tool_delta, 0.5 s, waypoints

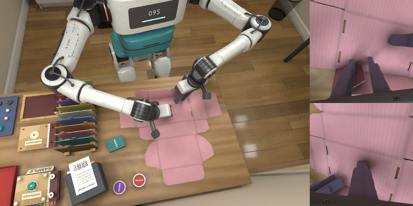R 100 773 282, 44 86 26, -88 47 -3, 0. L 163 762 359, -17 98 -3, -86 -16 -48, 30. Base. Camera 791, 5 91 40, 100 -6 0

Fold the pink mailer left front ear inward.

R503507513499500501500 L512509494496499536500
